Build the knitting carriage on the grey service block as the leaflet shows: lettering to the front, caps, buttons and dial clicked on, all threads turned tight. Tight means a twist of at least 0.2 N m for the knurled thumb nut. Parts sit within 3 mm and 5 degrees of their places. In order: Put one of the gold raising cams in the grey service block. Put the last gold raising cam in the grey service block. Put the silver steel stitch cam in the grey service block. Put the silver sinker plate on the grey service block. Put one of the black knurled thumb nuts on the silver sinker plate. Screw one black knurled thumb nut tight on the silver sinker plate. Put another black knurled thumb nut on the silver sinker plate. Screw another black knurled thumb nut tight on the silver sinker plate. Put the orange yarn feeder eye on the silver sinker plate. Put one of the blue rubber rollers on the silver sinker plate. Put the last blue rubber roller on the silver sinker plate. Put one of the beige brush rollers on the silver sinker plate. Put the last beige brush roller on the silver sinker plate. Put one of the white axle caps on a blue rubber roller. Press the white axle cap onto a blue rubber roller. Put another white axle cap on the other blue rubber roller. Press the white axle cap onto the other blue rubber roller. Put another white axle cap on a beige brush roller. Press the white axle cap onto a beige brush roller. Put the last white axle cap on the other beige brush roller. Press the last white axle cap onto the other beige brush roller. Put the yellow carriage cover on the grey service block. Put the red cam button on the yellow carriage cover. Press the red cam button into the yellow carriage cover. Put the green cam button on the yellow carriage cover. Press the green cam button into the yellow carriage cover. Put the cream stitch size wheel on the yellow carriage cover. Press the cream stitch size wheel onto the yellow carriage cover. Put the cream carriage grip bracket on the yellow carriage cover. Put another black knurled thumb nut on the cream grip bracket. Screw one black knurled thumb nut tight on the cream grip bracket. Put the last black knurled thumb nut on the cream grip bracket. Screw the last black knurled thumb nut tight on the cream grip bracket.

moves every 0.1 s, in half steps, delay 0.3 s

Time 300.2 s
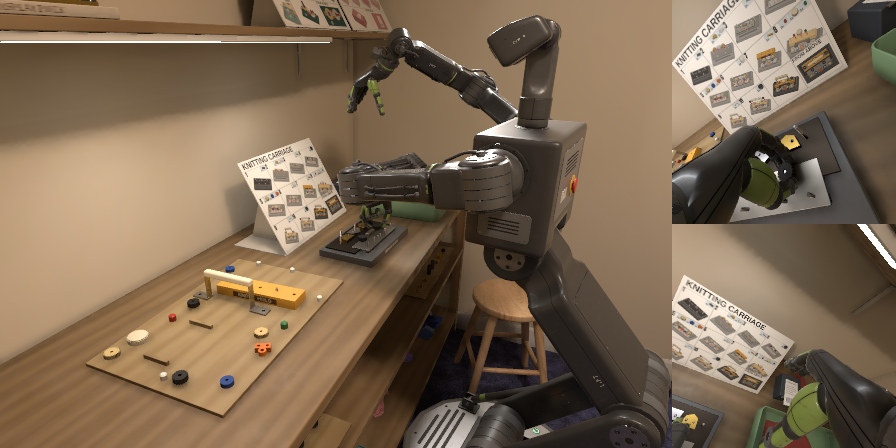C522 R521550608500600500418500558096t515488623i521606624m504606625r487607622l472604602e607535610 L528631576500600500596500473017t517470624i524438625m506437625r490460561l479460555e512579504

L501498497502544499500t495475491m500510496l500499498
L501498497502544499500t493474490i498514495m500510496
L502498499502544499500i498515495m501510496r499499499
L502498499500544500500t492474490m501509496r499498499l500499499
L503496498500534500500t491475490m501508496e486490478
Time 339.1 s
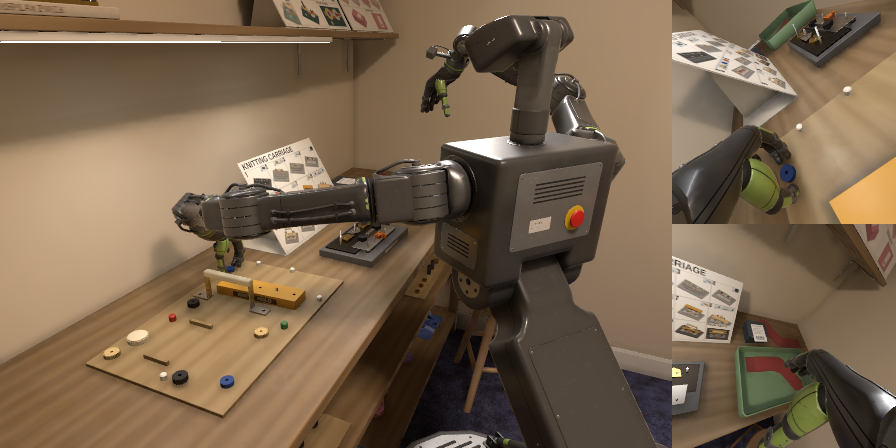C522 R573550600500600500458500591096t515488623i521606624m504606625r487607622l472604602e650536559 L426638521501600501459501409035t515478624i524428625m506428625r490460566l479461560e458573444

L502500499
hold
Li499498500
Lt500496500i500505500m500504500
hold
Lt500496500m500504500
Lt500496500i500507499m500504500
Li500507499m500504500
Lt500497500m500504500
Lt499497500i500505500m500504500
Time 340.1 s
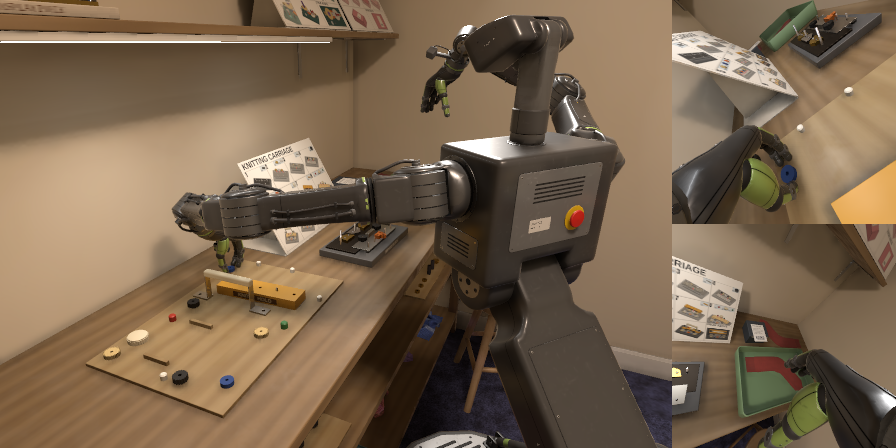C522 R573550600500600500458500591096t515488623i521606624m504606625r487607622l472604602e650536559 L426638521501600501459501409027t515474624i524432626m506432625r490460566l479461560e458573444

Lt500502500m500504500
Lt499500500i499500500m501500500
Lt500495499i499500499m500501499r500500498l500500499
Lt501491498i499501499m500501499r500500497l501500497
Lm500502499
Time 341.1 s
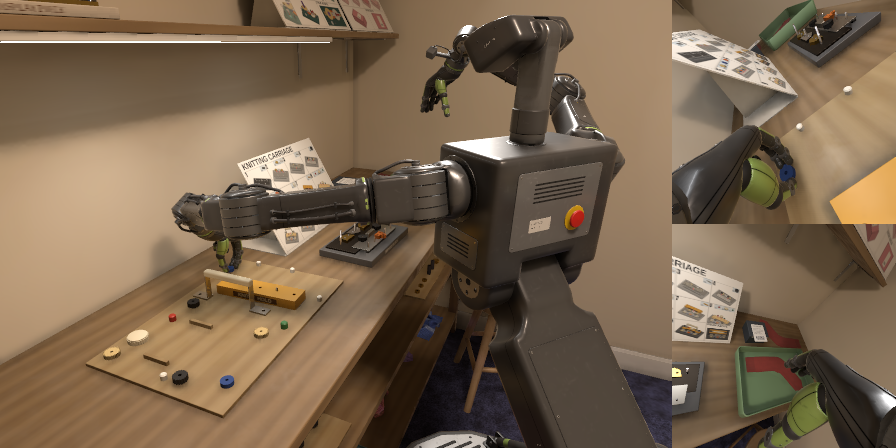C522 R573549600500600500458500591096t515488623i521606624m504606625r487607622l472604602e650536559 L426638521501600500459501409017t516470624i524439625m506437625r490460563l479461557e458573444

L537458509502514499500
L572460517500526500500r500499498l500499498
L601476526498538501500
L615486530500544500500
L616488531500546500500i499502500r499499499l500499499e501496522
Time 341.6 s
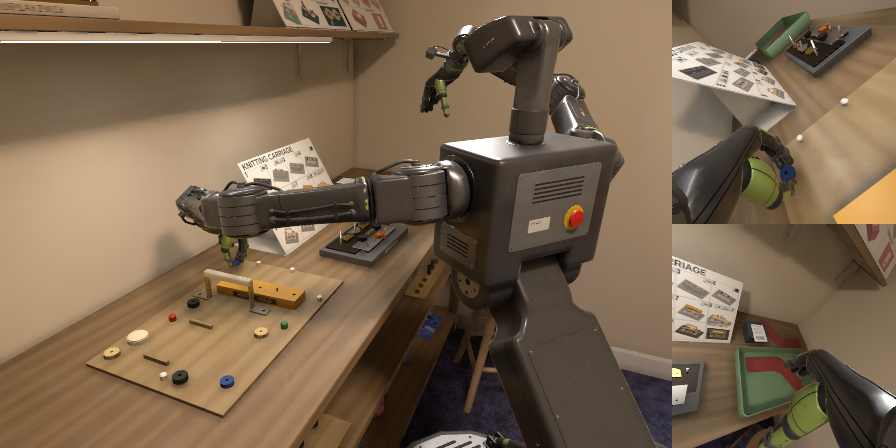C522 R573550600500600500458500591096t515488623i521606624m504606625r487607622l472604602e650536559 L431633523501600501452501412017t516470624i524440625m506437625r490460559l479461554e458572442

L613486526500546500500e500494530
L615484525499548498500e503498537
L607486520499550498500i500503499r500499499e504502548
L605484519500552500500
L601484517500552500500
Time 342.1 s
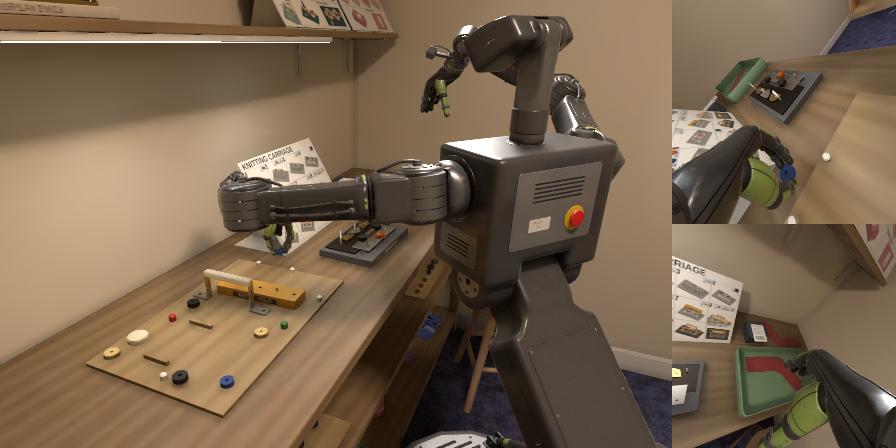C522 R573550600500600500458500591096t515488623i521606624m504606625r487607622l472604602e650536559 L462630530500600500421500439017t516470624i523439625m506437625r490459557l478459552e458570446

L596484515499552498500
L587486516499550498500
L579486518500550500500e519494567
L575486520500550500500
L571486520500550500500
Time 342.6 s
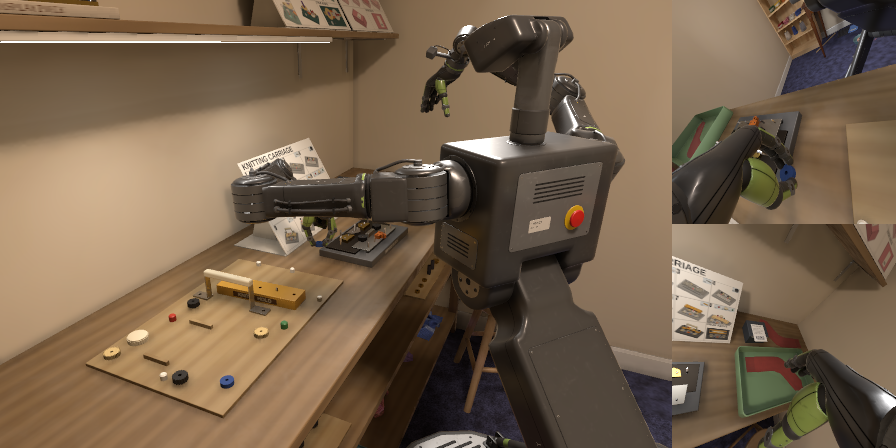C522 R573550600500600500458500591096t515488623i521606624m504606625r487607622l472604602e650536559 L488626535500600500401500484017t516470624i524440625m506437625r490458557l478459552e460571459

L568486524500552500500
L567484529500552500500
L564484533500550500500
L563486536501550502500e559492581
L561486539501550502500e568486581
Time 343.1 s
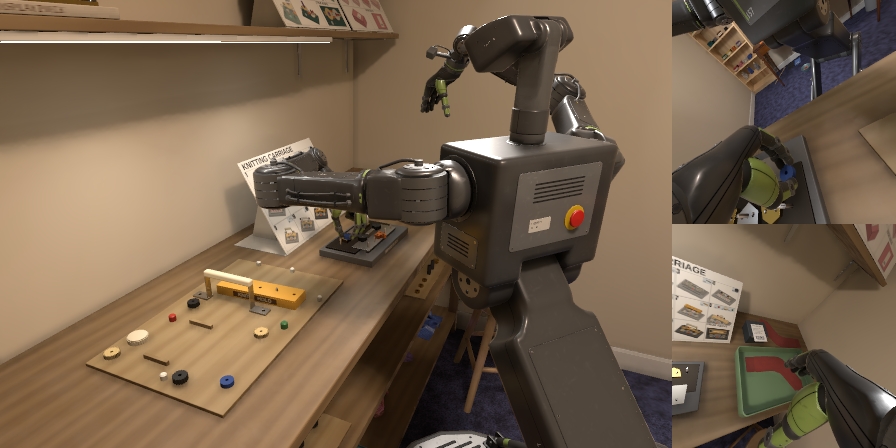C522 R573550600500600500458500591096t515488623i521606624m504606625r487607622l472604602e650536559 L508623541499600500405499532017t516470624i524440625m506437625r490458557l478459552e467571478

L555492538500548500500
L541514528500536500500
L523536512501520502500
L508528502
hold
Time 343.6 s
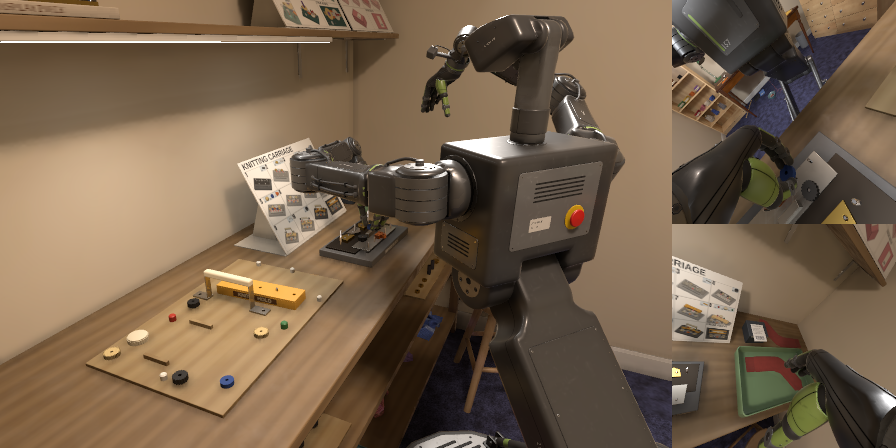C522 R574550601500600500458500591096t515488623i521606624m504606625r487607622l472604602e650536559 L524620551499600500429499571017t516470624i524440625m506437625r490458557l478459552e484569500

L499498498502500499500
L501498497
L501500497500500500500
L497502495499502498500
L495506491
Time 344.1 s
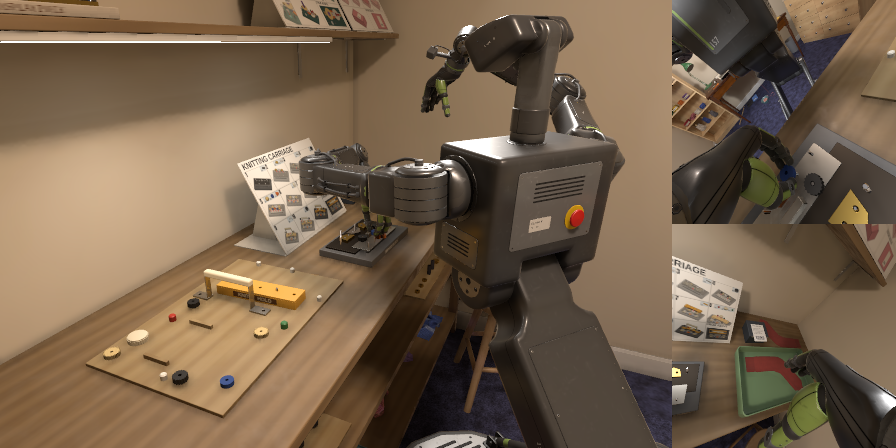C522 R573550600500600500458500591096t515488623i521606624m504606625r487607622l472604602e650536559 L526625552499600501433499575017t516470624i524440625m506437625r490458557l478459552e489572503

L496508493499502498500
L498510497
hold
L501502497
hold
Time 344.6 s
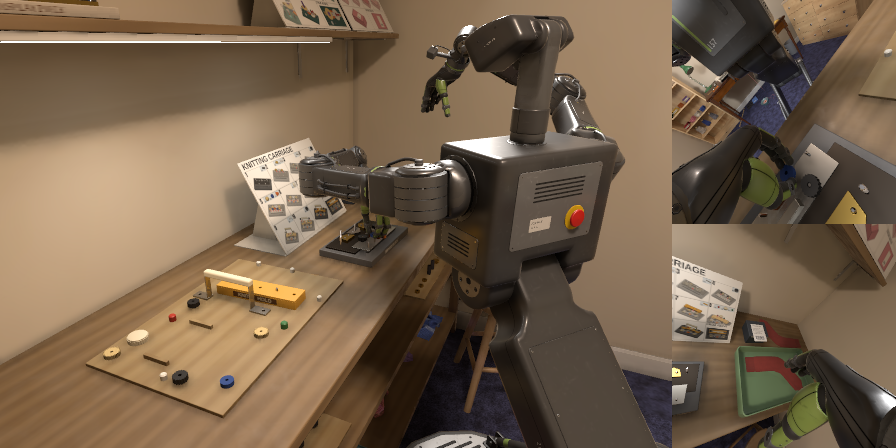C522 R573550601500600500458500591096t515488623i521606624m504606625r487607622l472604602e650536559 L525627552500600500435500576017t516470624i524440625m506437625r490458557l478459552e489573503

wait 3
L498498497
L497498495
hold
L498498497
hold
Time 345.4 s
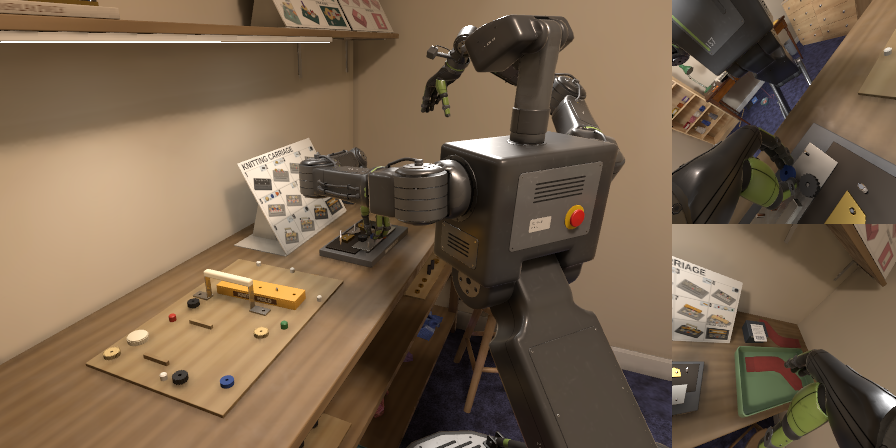C522 R573550601500600500458500591096t515488623i521606624m504606625r487607622l472604602e650536559 L525628551500600500435500576017t516470624i524440625m506437625r490458557l478459552e489573503

hold
L498506497
L498514497
L499516498
L499514498
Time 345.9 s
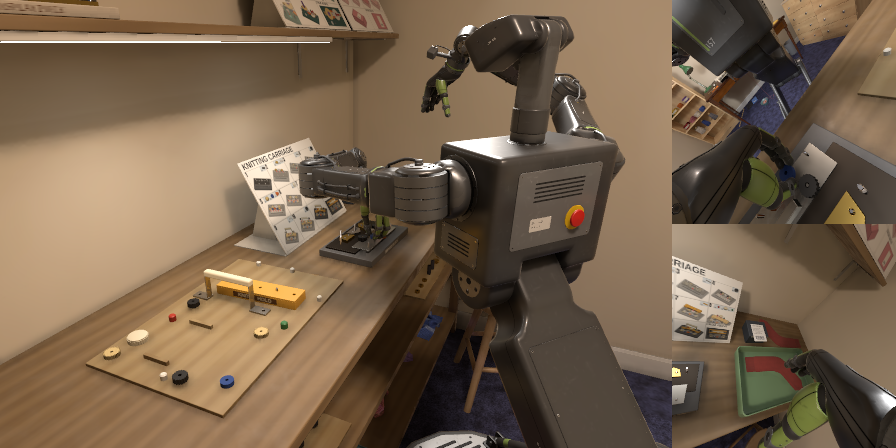C522 R574550601500600500458500591096t515488623i521606624m504606625r487607622l472604602e650536559 L525628551500600500435500576017t515470624i524440625m506437625r490458557l478459552e489573503

hold
hold
hold
Lt501497500i500501500m500502499
Lt501500500i500500501m500501500
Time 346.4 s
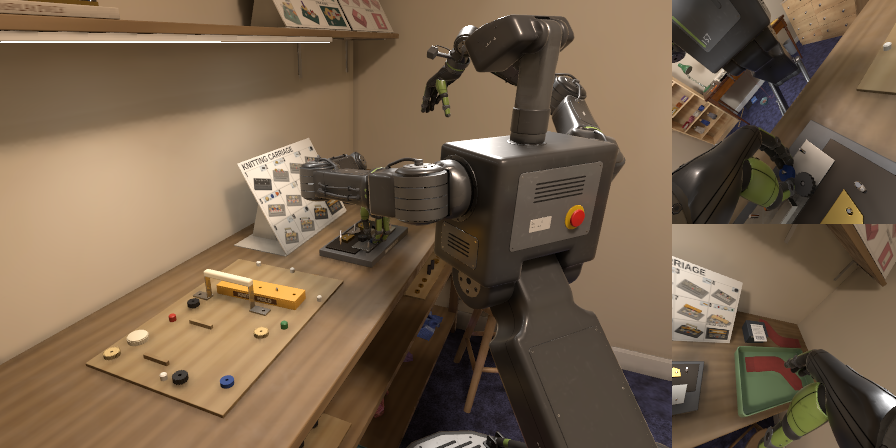C522 R574550601500600500458500591096t515488623i521606624m504606625r487607622l472604602e650536559 L525631551500600500435500576016t515470624i524440625m506437625r490458557l478459552e489575503

Lt500502500i500498500m500498500
Lt500504500i500495500m500496500
L498502497t500504500m500496500
hold
Lt501505500i500497500
hold
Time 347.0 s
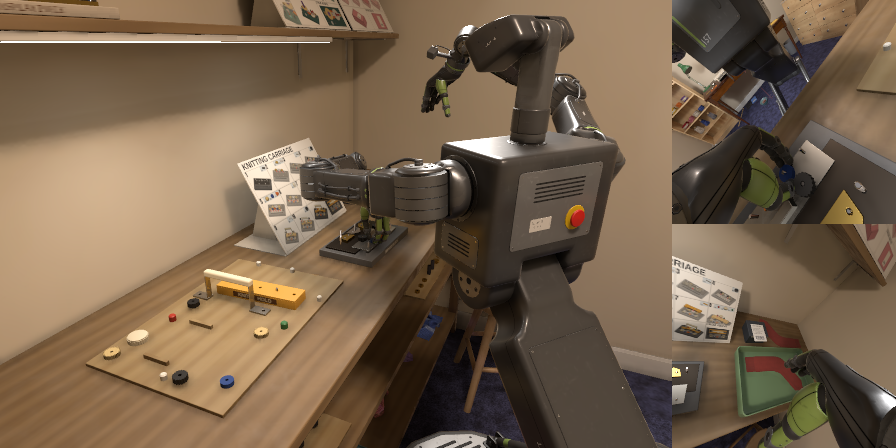C522 R574550601500600500458500591096t515488623i521606624m504606625r487607622l472604602e650536559 L525631551500600500435500576020t514471624i524438625m506434625r490458557l478459552e489575503

Lt501505501
Lt502505501i501497501
L499486498t502505501
L499466498t502506501e498480501
L499448498500500500500i500501500e497466504
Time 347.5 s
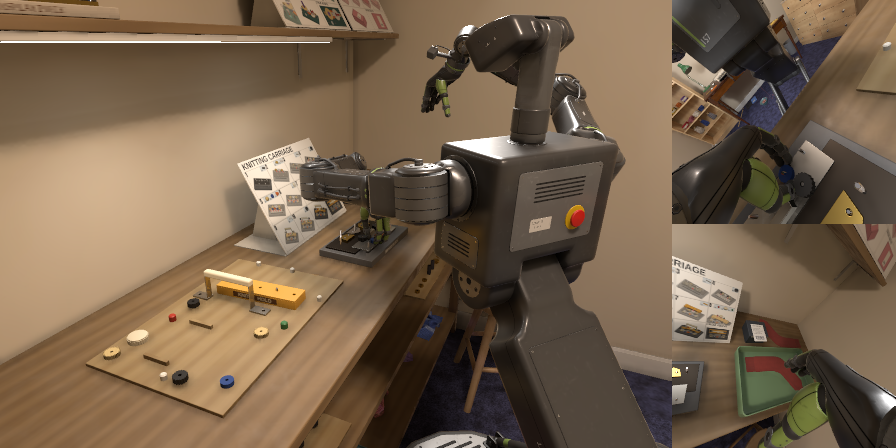C522 R574550601500600500458500591096t515488623i521606624m504606625r487607622l472604602e650536559 L525632551500600500435500576024t514473623i524436624m506432625r490458557l478459552e489575503

L499440498t502501501i499500500m500499500e499470503
L501454497t500497500i499499500r500500503l501502502e500482500
L501476497i500498500r500501504l501503503
Li500498500l500501505
Lr500503504l500500504
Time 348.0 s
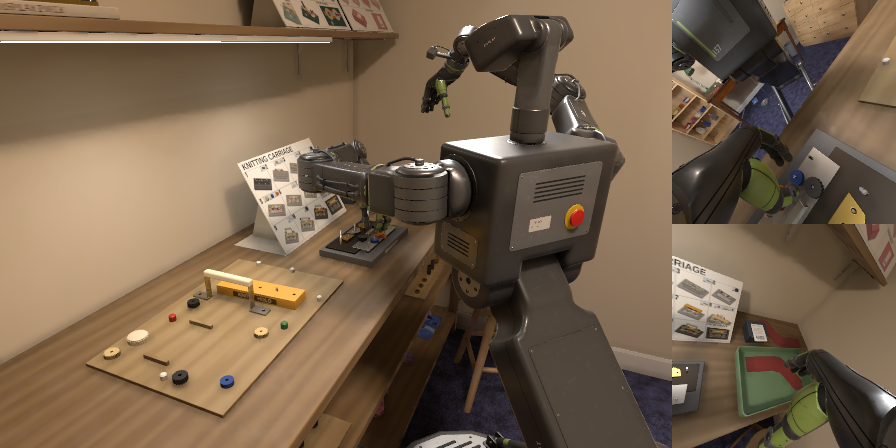C522 R573549600500600500458500591096t515488623i521606624m504606625r487607622l472604602e650536559 L525621551500600500435500576030t516478625i524434625m506432625r490458557l478459552e488570503

Lr500502504
B499501504
Lr500500502l500500502 B497505515
B494511530
Lr500499501 B491517545
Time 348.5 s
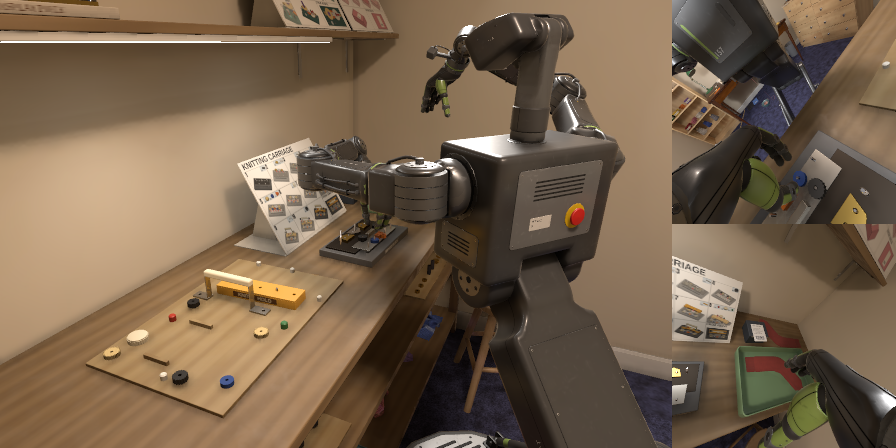C522 R573550601500600500458500591096t515488623i521606624m504606625r487607622l472604602e650535559 L525620551500600500435500576029t515475624i524432625m506431626r490461563l478461557e488569503

Lr500499501l501500501 B489521558
Lr500499501 B487524566
B486525570
B486524568
B487523565
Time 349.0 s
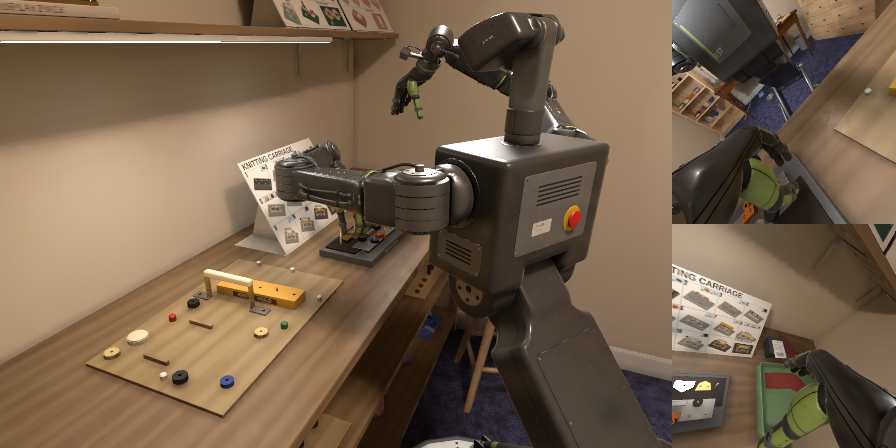C522 R545550588500600500445500583096t515488623i521606624m504606625r487607622l472604602e631535559 L505620532500600500424500565029t515475624i524432625m506431626r490460565l479461559e478569483

B489520556
B491516545
B494511530
B497505515
B500504509
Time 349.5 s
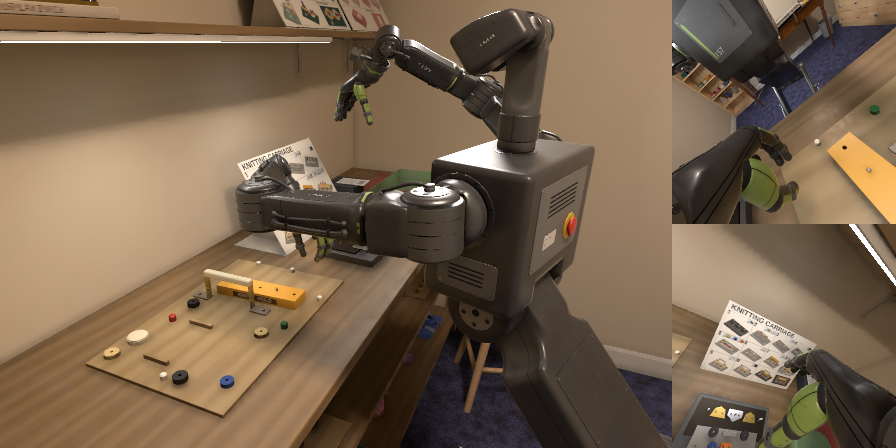C522 R507549561501600500426500568096t515488623i521606624m504606625r487607622l472604602e597535554 L481620497500600500411500545029t515475624i524432625m506431626r490460566l479461560e467569442

B500508518
B499514534
B498520549
B498525560
B498529567
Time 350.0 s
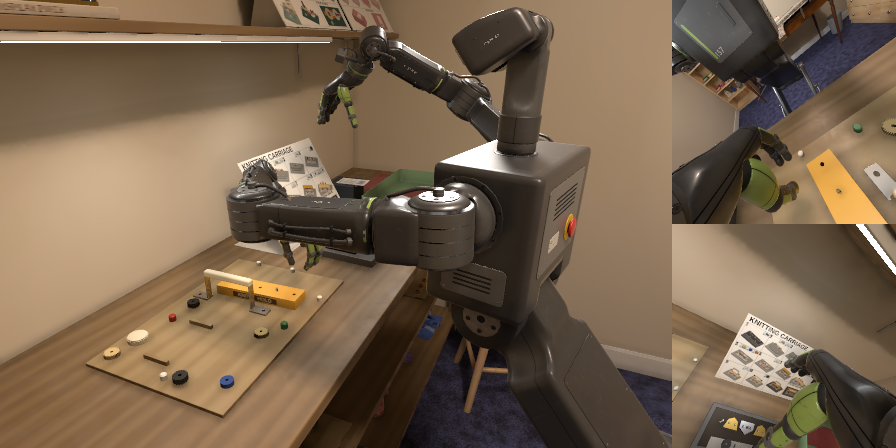C522 R494550552500600499421501561096t515488623i521606624m504606625r487607622l472604602e580535549 L474620485500600499407500536029t515475624i524432625m506431626r490460566l479461560e464569424

B498530569
B497529568
B497526563
B498521553
B499516540
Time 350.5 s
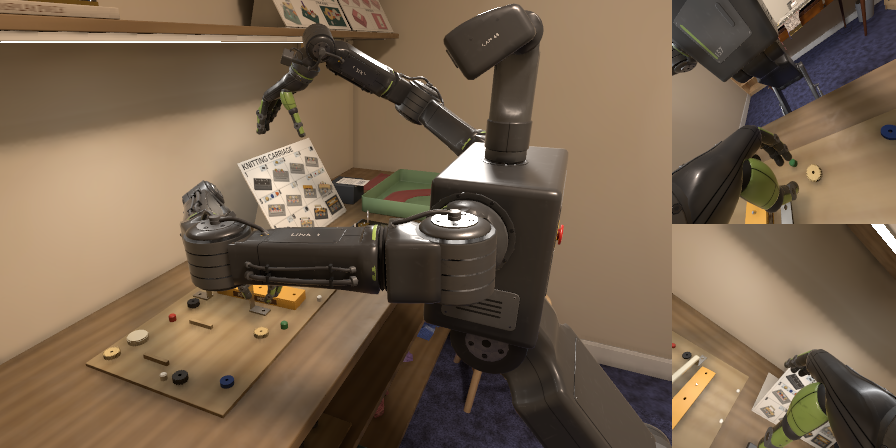C522 R462550516501600500409500542096t515488623i521606624m504606625r487607622l472604602e551535537 L457620447500600500401500515029t515475624i524432625m506431626r490460566l479461560e461569391

B499510525
B500504510
hold
hold
hold
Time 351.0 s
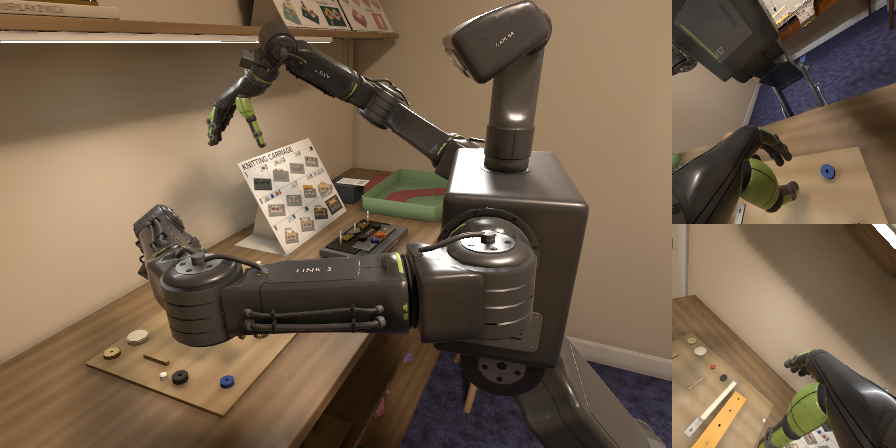C522 R445549489501600501404500527096t515488623i521606624m504606625r487607622l472604602e527535522 L451620420500600501400500499029t515475624i524432625m506431626r490460566l479461560e464569362

hold
L501502493t500501500i500498500m500499500
L499528473502494499500t500503500i500497500m500497500
L497554454502488499500i500497500
R502498499 L496566447502486499500
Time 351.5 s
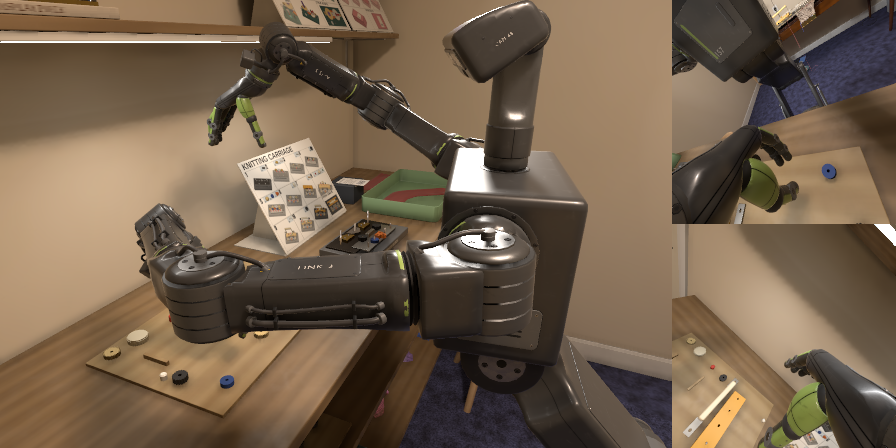C522 R445550490500600500404500527096t515488623i521606624m504606625r487607622l472604602e526535521 L451620421500600500400500499029t515475624i524432625m506431626r490460566l479461560e464569362

L496558456502488499500
L499536473
hold
hold
hold
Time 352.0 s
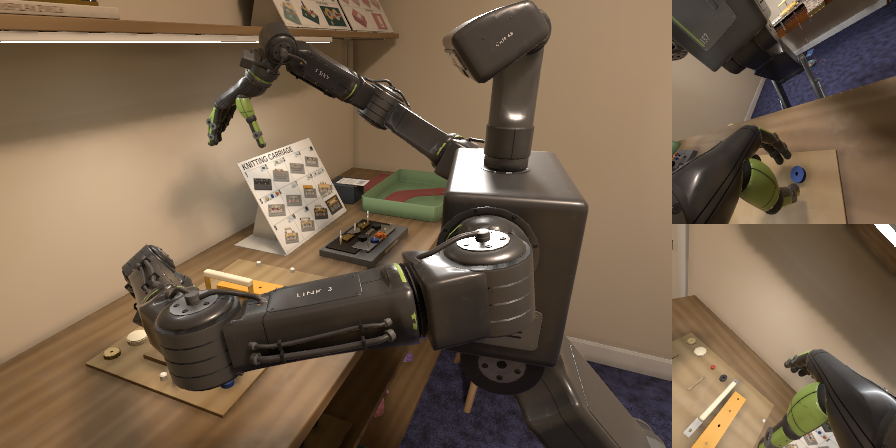C522 R445550490500600500404500527096t515488623i521606624m504606625r487607622l472604602e526535521 L449634410501600501401501490035t515478624i524428625m506428626r490460566l479461560e465576352

L502498499
hold
L501504497
L503514496
L503518496499500498500
L503516496e499502507
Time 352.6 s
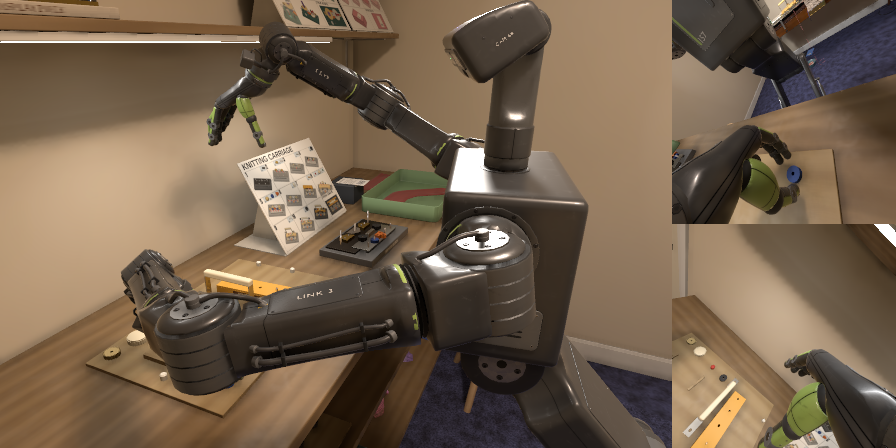C522 R445550490500600500404500527096t515488623i521606624m504606625r487607622l472604602e526535521 L449634410501600501401501490035t515478624i524428625m506428626r490460566l479461560e465577351

L502510499
hold
hold
L502502499500500500500
Lt499500501
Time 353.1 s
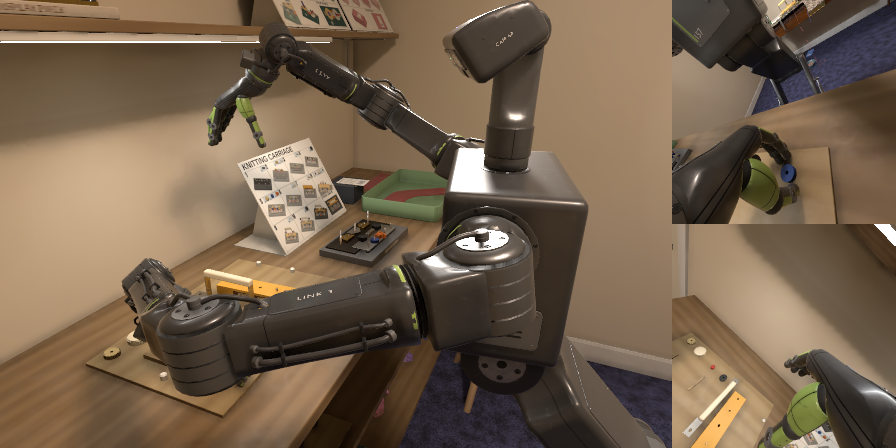C522 R445550490500600500404500527096t515488623i521606624m504606625r487607622l472604602e526535521 L450638410502600501401502490035t515478624i524428625m506428626r490460566l479461560e465578352

hold
L502500499
Lt498501500
hold
Lt498502500
Lt498502500
hold
Lt499495500i500505500m500506500
L502500499
Li500505500m500506500
Lt500494500i500505500m500506500
Lt500494500i500505500m500506500
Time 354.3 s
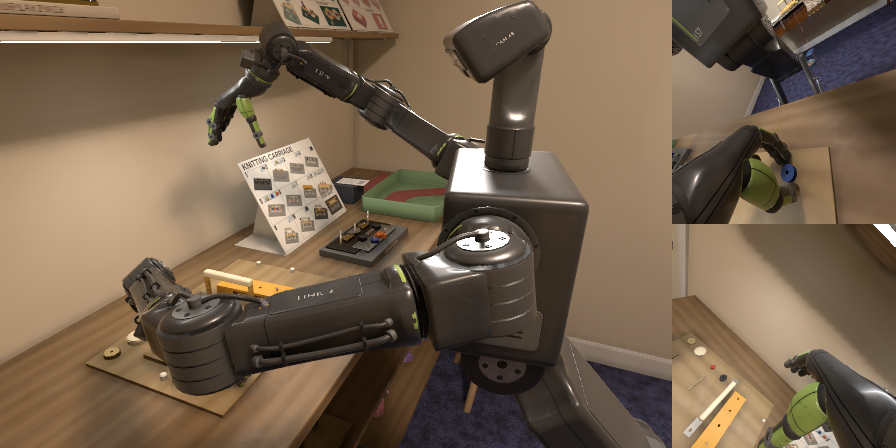C522 R445550490500600500404500527096t515488623i521606624m504606625r487607622l472604602e526535521 L449638410501600501401501490033t516478625i524429625m506429626r490460566l479461560e465578352

Lt500494500i500505500m500506500
Lt500493499i500505500m500506499
Lt500497499i500505500m500501499
L503502498t500493499i500501500m500502499
Lt500489497i499502498m500504498r500500498l500500498
